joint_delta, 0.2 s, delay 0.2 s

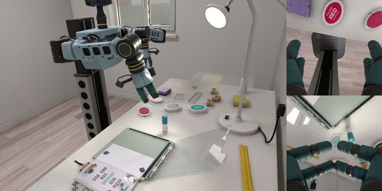R joints 120 74 -117 75 -73 81 53, 516 -491 214, 22 17 -96, -58 81 0, 7, tips 19 -11 110, 19 12 110, -19 7 108, -19 -7 108. L joints 86 5 -78 102 -91 102 7, 341 -69 194, 0 0 -100, 0 -100 0, 112, tips 19 66 131, 19 -66 131, -19 -66 131, -19 66 131. Torso joints 624. Camera 740 -1108 535, -34 84 -41, 94 35 -6

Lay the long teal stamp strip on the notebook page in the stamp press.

R483538486512439445673493t500502499i500496497m500500499r500500499
